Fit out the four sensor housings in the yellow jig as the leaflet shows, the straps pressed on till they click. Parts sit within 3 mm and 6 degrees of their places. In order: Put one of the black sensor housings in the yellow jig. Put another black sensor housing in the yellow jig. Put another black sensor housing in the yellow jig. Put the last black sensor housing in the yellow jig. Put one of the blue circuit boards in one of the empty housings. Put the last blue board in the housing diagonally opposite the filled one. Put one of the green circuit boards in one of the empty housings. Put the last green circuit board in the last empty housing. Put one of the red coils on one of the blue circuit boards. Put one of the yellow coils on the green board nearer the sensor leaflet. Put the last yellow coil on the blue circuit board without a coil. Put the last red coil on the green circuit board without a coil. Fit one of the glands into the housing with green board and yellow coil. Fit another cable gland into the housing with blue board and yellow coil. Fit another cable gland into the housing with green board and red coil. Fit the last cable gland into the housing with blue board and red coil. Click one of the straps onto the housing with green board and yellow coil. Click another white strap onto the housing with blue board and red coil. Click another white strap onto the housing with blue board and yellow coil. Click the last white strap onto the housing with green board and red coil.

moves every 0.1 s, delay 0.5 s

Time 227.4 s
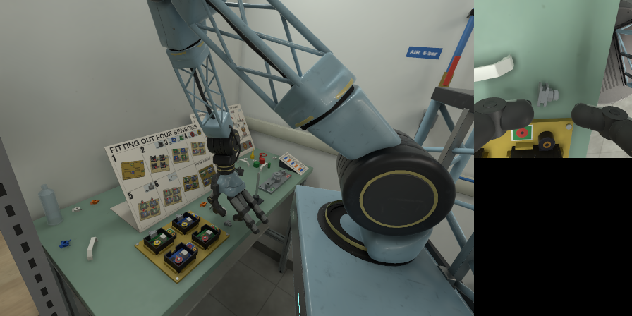C526 R505637414513599491581484444034t500470658i530625657m500527660r470625657e470469367

hold
R500500500
Rt500502500m500499500
Rt500505500m500495500
Rt500506500
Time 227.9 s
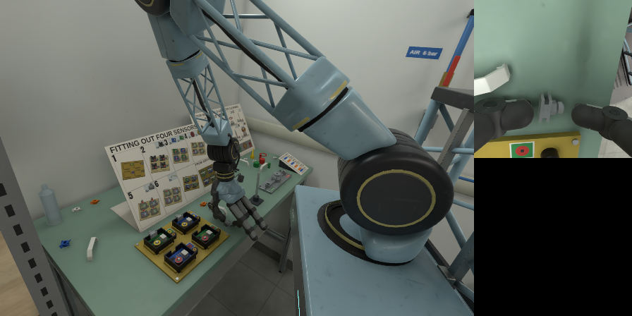C526 R506642414513599491580484442034t500470658i530625657m500527660r470625657e469473371

Rm500495500
Rt500503500m500495500
Rt500502500m500495500
Rt500503500m500495500
Rt500504500m500495500
Rt500501500m500498500
Rt500500499i500499501m500497498r500499501
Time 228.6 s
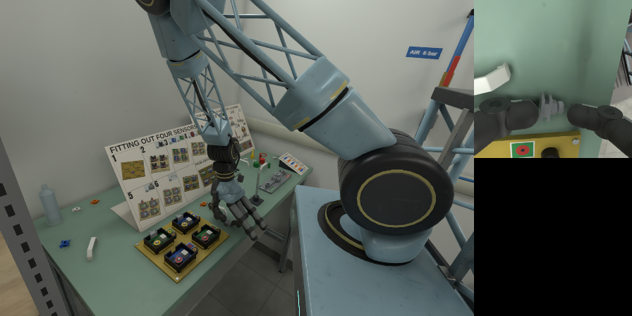C526 R506642414513599491580484442024t500475658i530625657m500523660r470625657e469473371

Rt500502498i500495505m500494496r500493506
Ri500493506
Rt500504498i500491507m500493497r500492506
Ri500491507r500492506
Ri500494504r500492506
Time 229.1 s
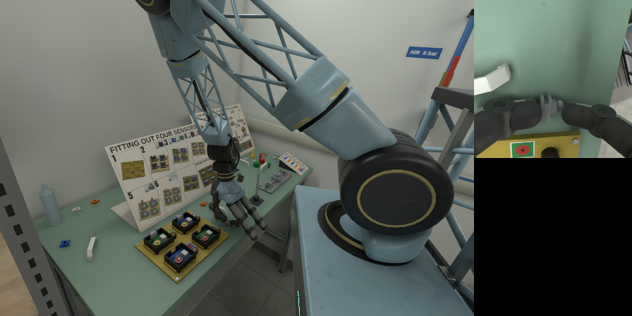C526 R506642414513599491580484442017t500478659i530625657m500518661r470625657e469473371

Ri500497502r500492505
Rr500492505
Rr500492505
Ri500502498r500492505
Rr500492504
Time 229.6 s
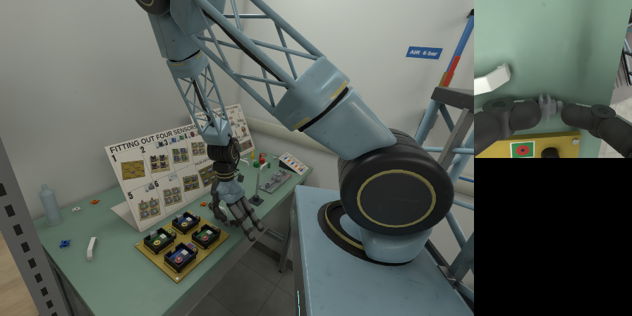C526 R506642414513599491580484442017t500477658i530612668m500517661r470615664e469473371

hold
hold
R500499500m500493496r500496501
R500489500500499500500
R499477499500496500500
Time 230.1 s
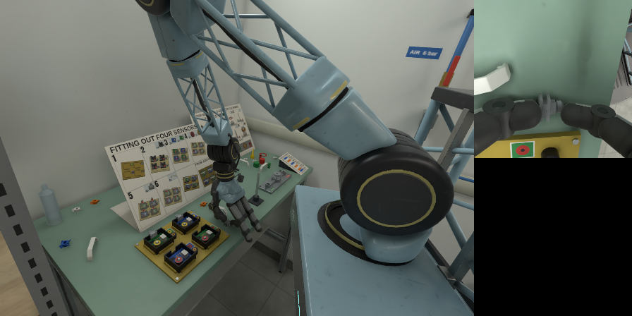C526 R506642414513599491580484442017t500477658i530605672m500517661r470603673e469473371

R496470496500485500500
R492472494500472500500
R489482494499464500500
R489492493499462500500
R490499493500462500500
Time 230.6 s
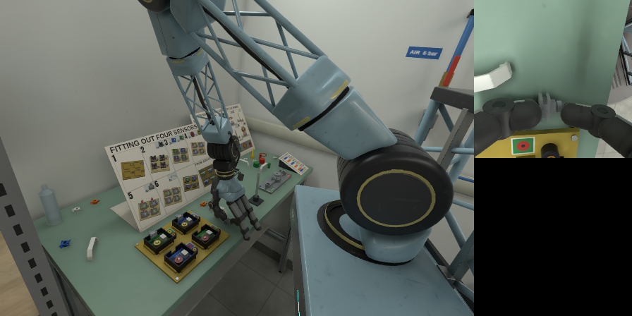C526 R505639414513599491581484443017t500477658i530602674m500517661r470594676e469471370

R490500493501462500500
R490500493500462500500
R489500493500462500500
R490500493500463500500
R490499492500463501500
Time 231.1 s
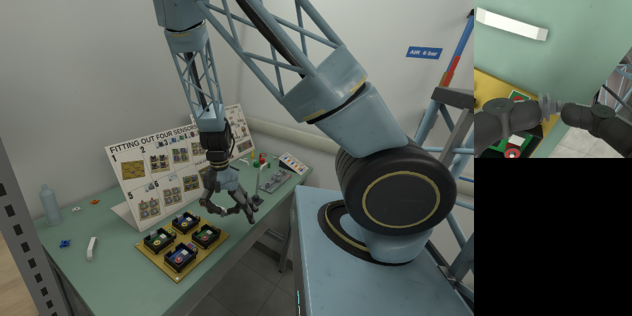C526 R501630411515599499599485495017t500477658i530602674m500517661r470594676e475459360

R490499493500462501500
R490500494500462501500
R491500493500462500500
R490500493499462501500
R490500494499462501500
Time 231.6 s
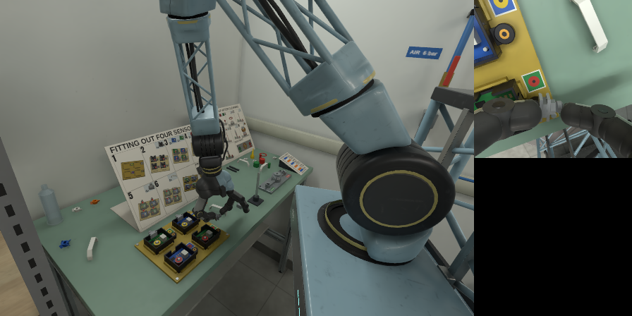C526 R495630408513599510579484560017t500477658i530602674m500517661r470594676e482453361

R491500495499463501500
R490499494500463500500
R490499494500462501500
R490500494499462501500
R491500495499463501500
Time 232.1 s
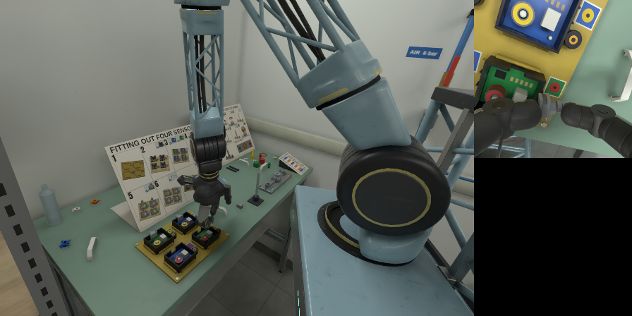C526 R489630404503599516520484597017t500477658i530602674m500517661r470594676e491449368

R491500495499463500500
R491500494499464500500
R493505496499471501500
R495510498500481501500
R497509499500490500500
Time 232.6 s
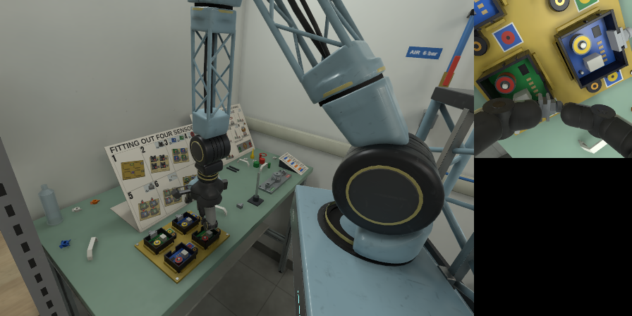C526 R483630401492599514453484587017t500477658i530602674m500517661r470594676e497447376

hold
R501500500
hold
hold
R500500499500502501500
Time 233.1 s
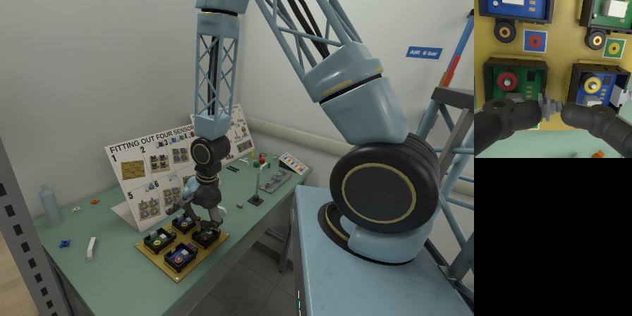C526 R479632399486599509416484552017t500477658i530602674m500517661r470594676e500449383

R500500500500505501500
R500500500500506501500
R500501500500506501500
hold
hold
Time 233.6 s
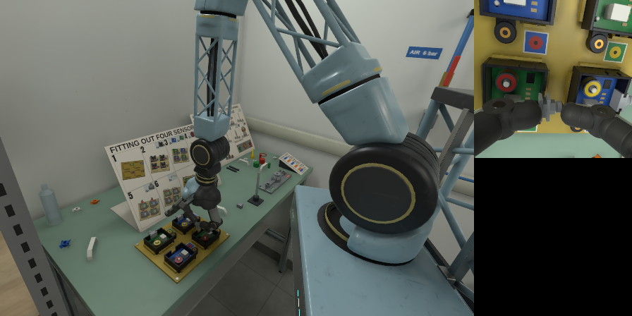C526 R479632399486599508416484551017t500477658i530602674m500517661r470594676e500449384

hold
R500501499
R499502499501500499500
R499506500t500503499i500506496m500492495
R499508500
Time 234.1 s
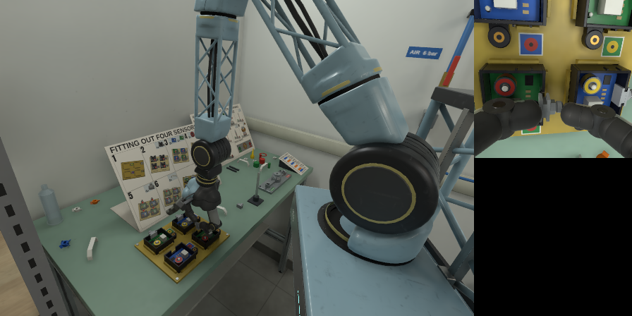C526 R479633399485598509420483558017t500477658i530602674m500517661r470594676e500450384

R500506500
hold
hold
hold
hold
Rt500502499i500504497m500494497
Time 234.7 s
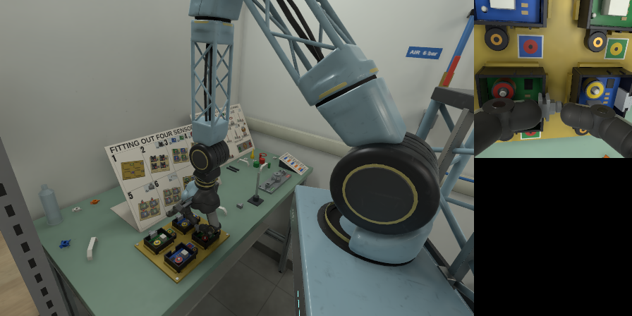C526 R479635399486599510420483558017t500477658i530602674m500517660r470594676e496452383

Rt500501500i500502499m500498499
Rt500499500i500501500m500501500
hold
Rt500499500m500501500
Rt500498500i500499500m500502500
Rt500496500i500511493m500506500r500514493
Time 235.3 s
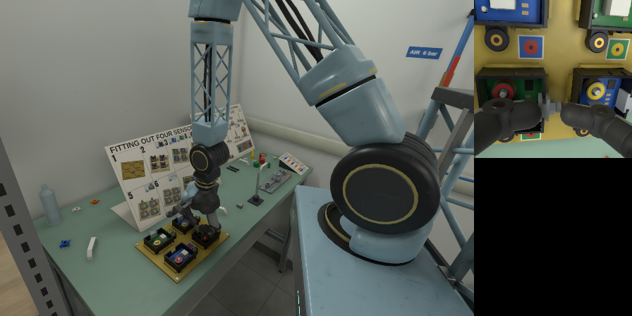C526 R479635399486599510420483558017t500477658i530602674m500517660r470594676e496452384

Ri500514491m500506500r500517491
Rt500498500i500513491r500521488
Ri500508494r500514490
Ri500508494r500512491
Ri500507494r500508493
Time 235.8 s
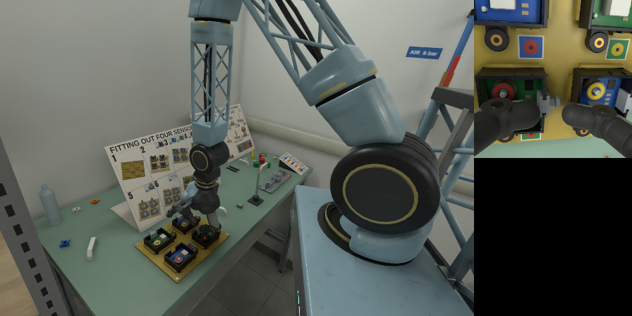C526 R479635399486599510420483558020t500476658i530602674m500519660r470594676e496452384

Rr500506495
Ri500505496
hold
hold
R502487502t500497500m500503500
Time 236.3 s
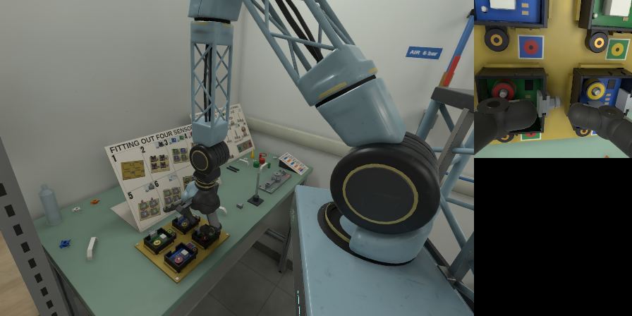C526 R479635399486599510420483558028t500473658i530619662m500524661r470620661e496452384

R505475506
R514474517499501500500t500498500
R523482529499501499500
R528491537
R529497537499500499500r500501500
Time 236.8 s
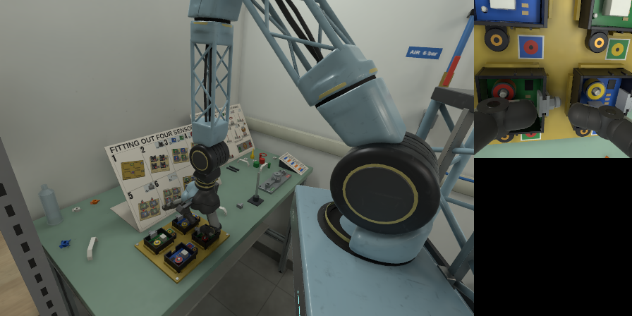C526 R479635399486599510420483558028t500473658i530624657m500524661r470624657e496452384

R529500536498501498500
R529500537
R530500538499501499500
R531499539499501499500
R531503539499500498500
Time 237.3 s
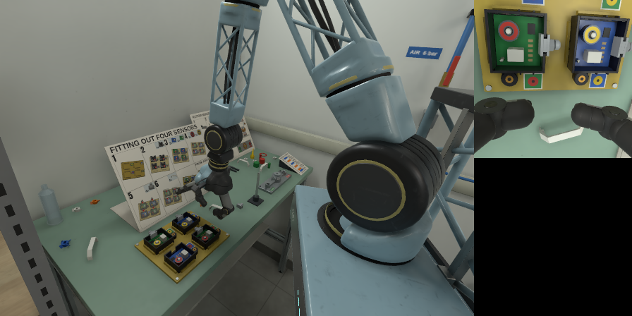C526 R489625411487599510421484559033t500471658i530625657m500527661r470624657e513444387

R530508539499500498500
R524514531
R515521518
R506519507
R501510501
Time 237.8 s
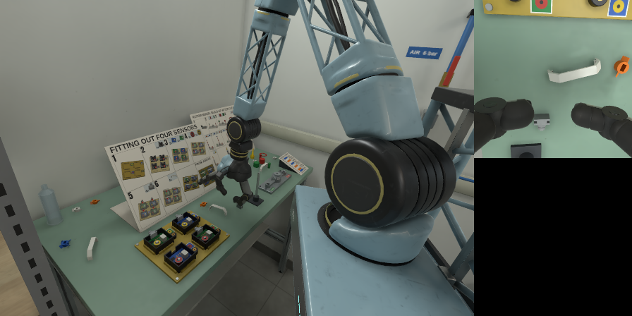C526 R506625431490599507421488560034t500470658i530625657m500527661r470625657e532445402

hold
hold
R499500500
hold
hold
